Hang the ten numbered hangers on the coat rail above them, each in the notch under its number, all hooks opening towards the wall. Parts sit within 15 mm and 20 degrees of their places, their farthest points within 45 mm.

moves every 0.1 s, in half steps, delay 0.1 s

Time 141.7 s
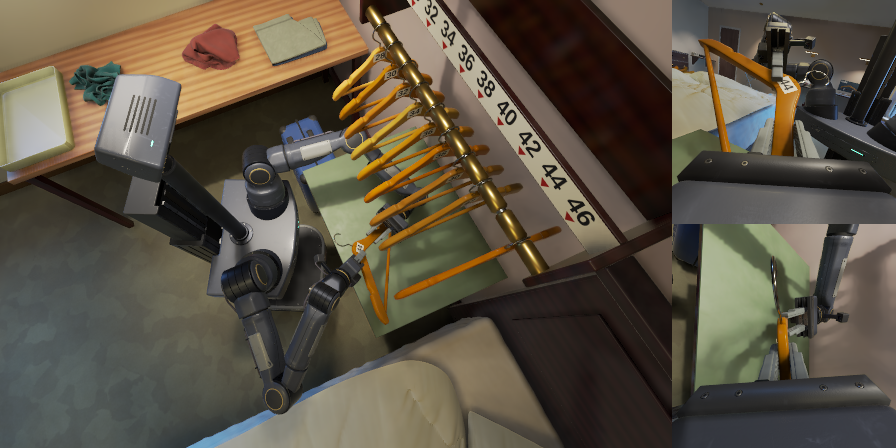C572 R510755305547559565553422533013e451752203 L519767321427495432433486573028e503736402

hold
hold
hold
hold
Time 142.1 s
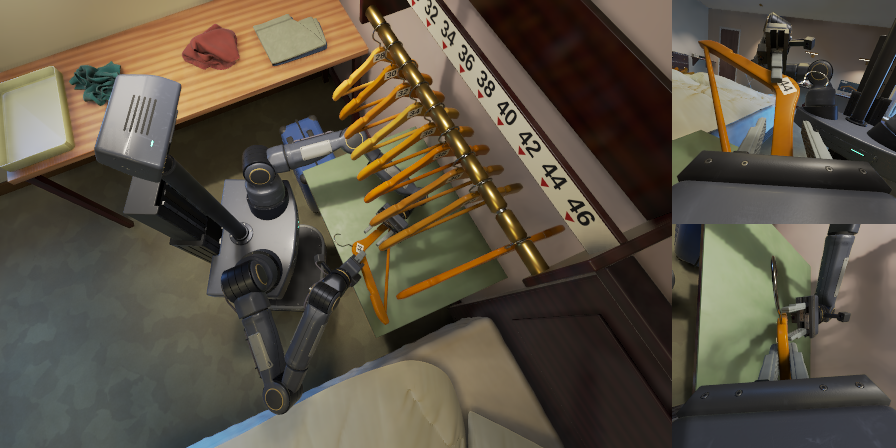C572 R510755304547560565553422534013e451752203 L519767321427495432433486573050e503736402

L507494507
L520484517
L521470525
L512458526
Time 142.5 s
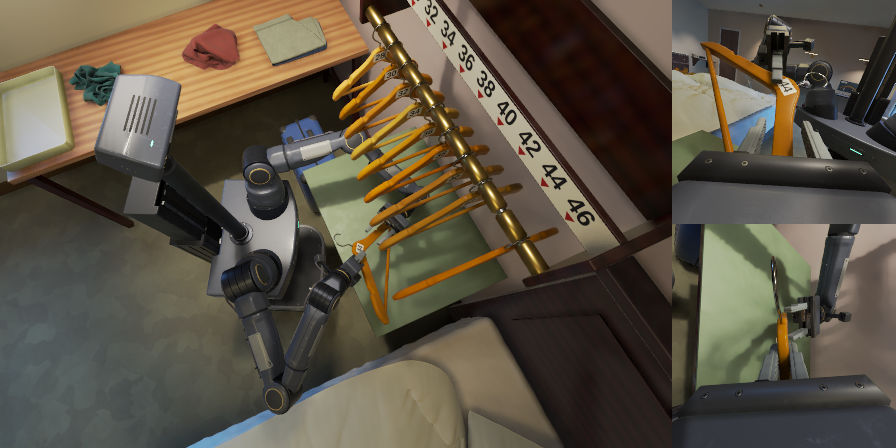C572 R510755304547560565553422534013e451752203 L521766323427495432433486573050e503737401

R501496492504504501500 L494460515
R505498477507510505500 L478472501e493484521
R510498459511518510500e465520489 L475486494
R514498445514522514500e459520490 L484494496
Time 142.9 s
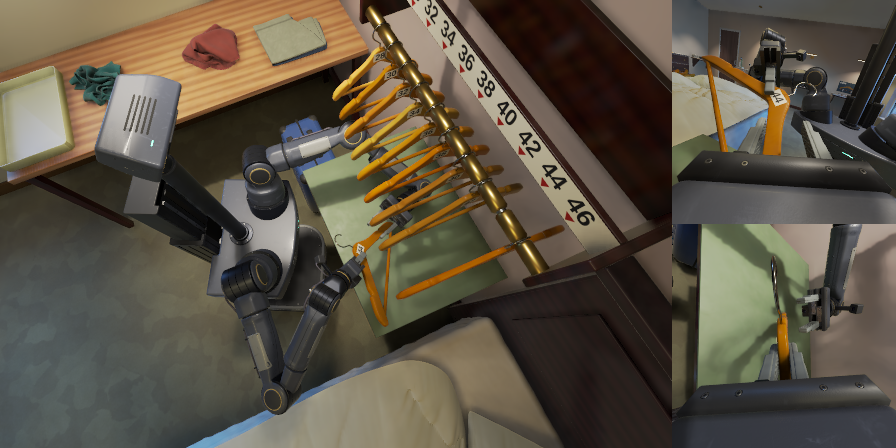C572 R511755302548559565556422530013e449753202 L521759325427495432433486573050e502732405

R515494440516526518500e457516488
R517492438517528519500
R519486442517528519500
R521482442517528519500
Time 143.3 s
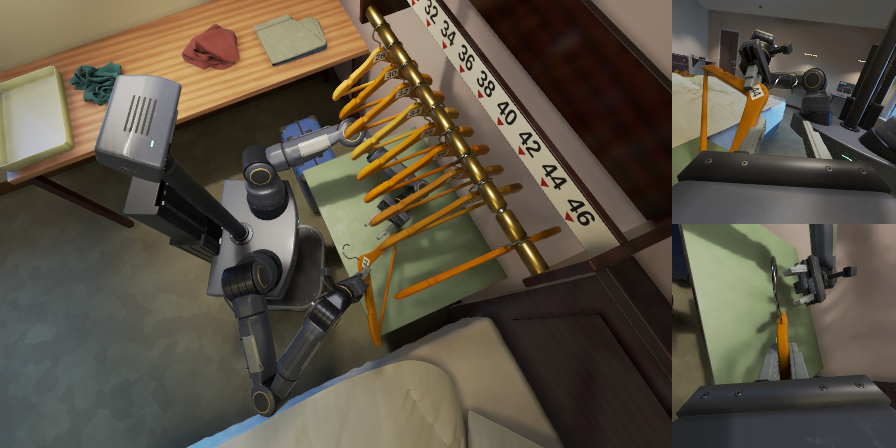C572 R514755291551559563569428511013e440756200 L519758325427495432433486573050e502732406

R520476448517528519500
R519468454517530519500
R520460462517528519500e499472496
R520450471517528519500e508466497
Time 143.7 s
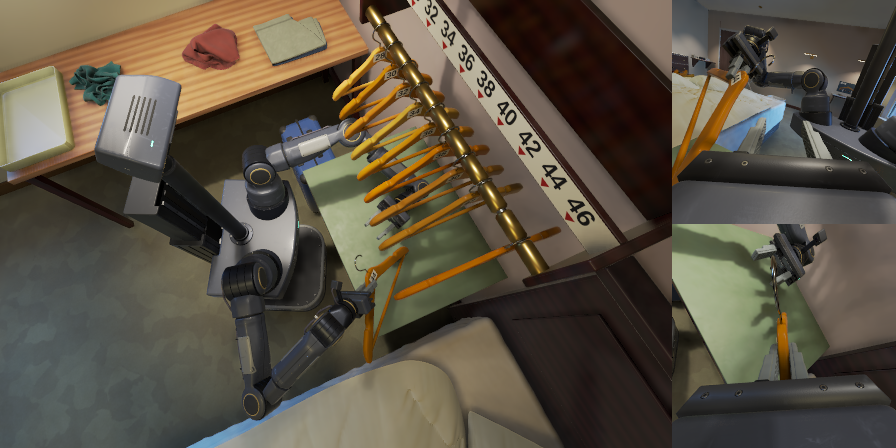C572 R519750279556558559578439487013e435753198 L519758325427495432433486573050e502732406

R521442481518530517500
R518438490518530517500
R514434498520530515500
R514430504520530513500
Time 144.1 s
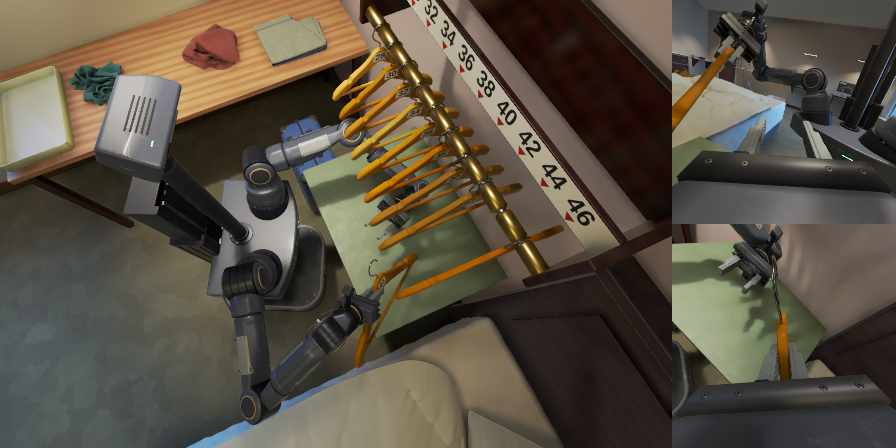C572 R523740275560559555580453463013e437744198 L519758325427495432433486573050e502732406

R511426510518530513500
R510426514518530513500
R512422518519532511500e518428515
R513418522521532509500
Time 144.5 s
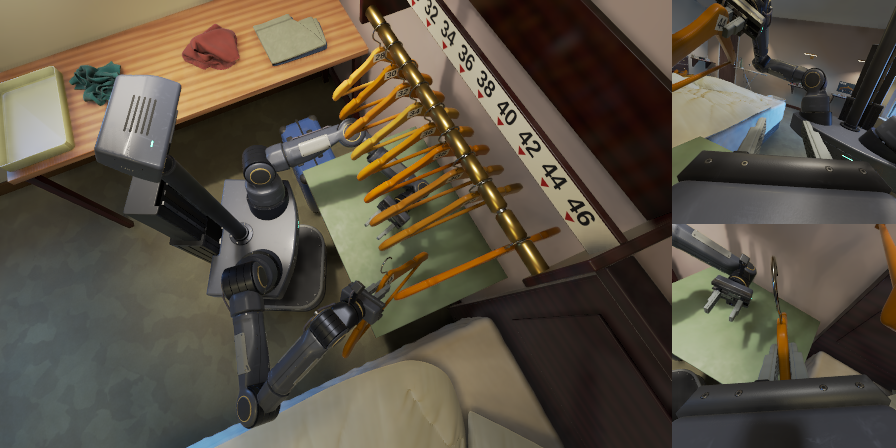C572 R526726276565558549574467441013e439730199 L519758325427495432433486573050e502732406

R519412525521530509500
R526404528521530507500
R536398530520528505500
R544398531518524501500
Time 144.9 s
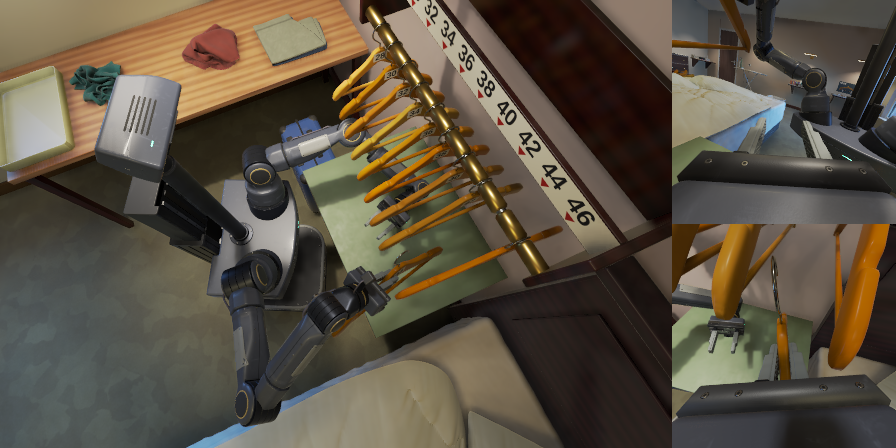C572 R530708280571556542560482422013e443713204 L519758325427495432433486573050e502732406

R552400530517518496500
R558400531517514494500
R562402529515512494500
R562406529513510492500
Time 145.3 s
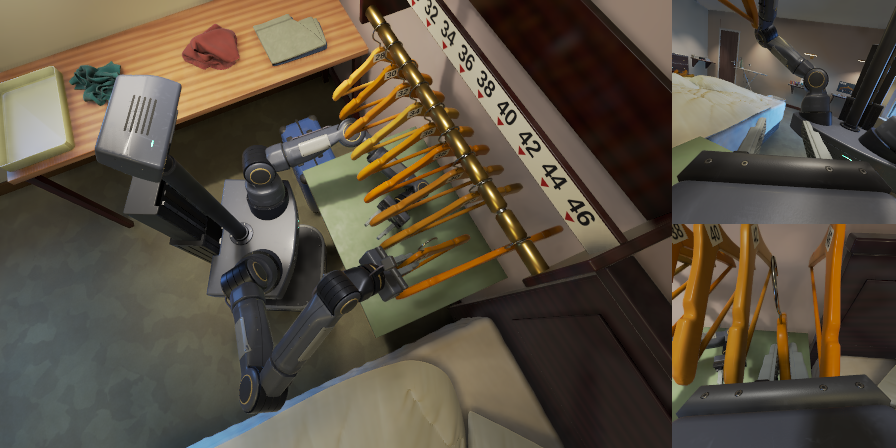C572 R541688286577551539549492413013e451698214 L519758325427495432433486573050e502732406

R561410527511510492500
R557414524511510492500
R547426521509508491500
R536444517507506493500
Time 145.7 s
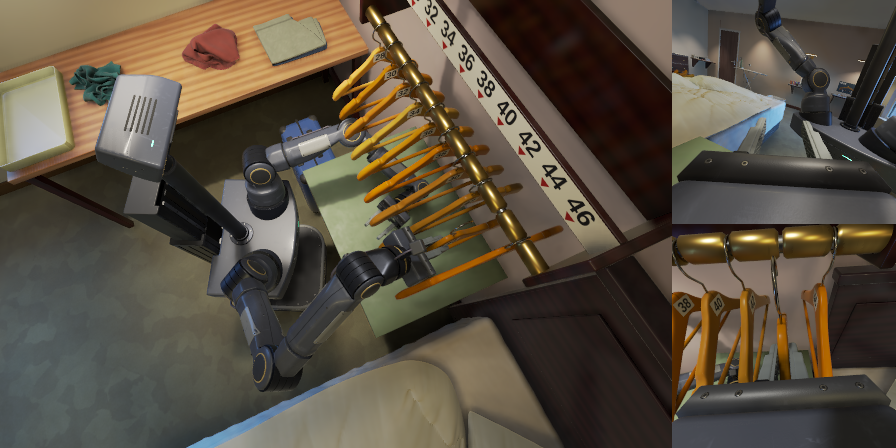C572 R554670292582545537542498409013e460690227 L519758325427495432433486573050e502732406

R521470509
R509486505
hold
hold
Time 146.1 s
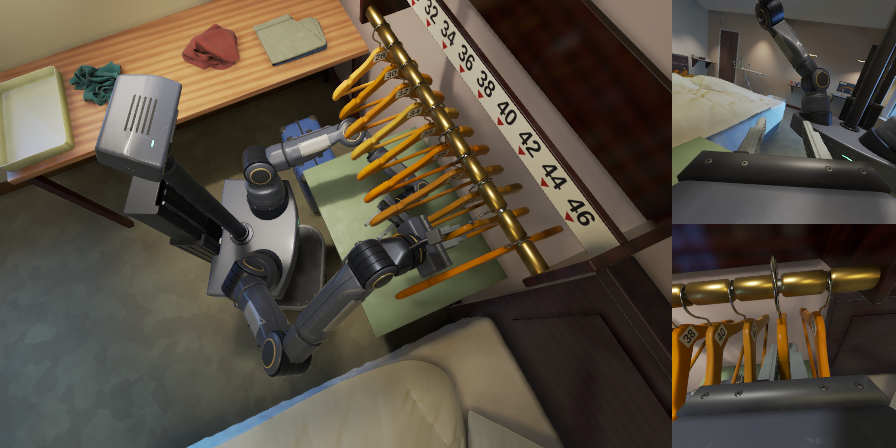C572 R559662294584541536540500408013e464687233 L519758325427495432433486573050e502732406

R496498499
hold
R502498502
R519498511500500498500
R536498517
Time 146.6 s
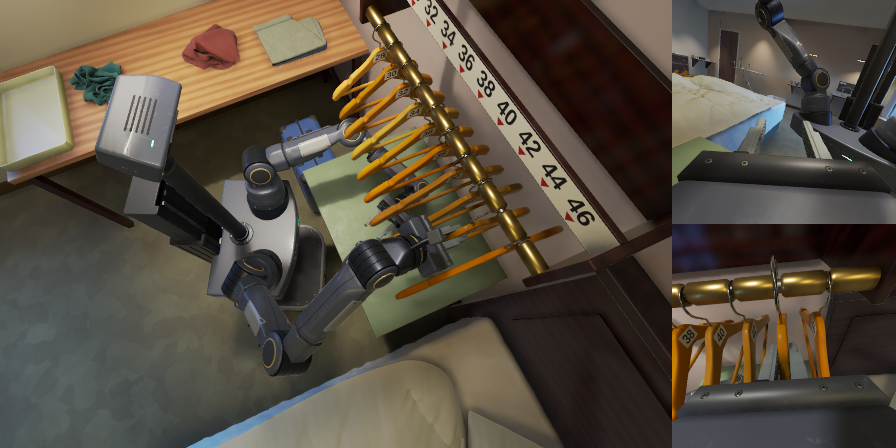C572 R560662294584541536540500408013e464687233 L519758325427495432433486573050e502732406

R540504520
R534510517
R525516512
R519518511
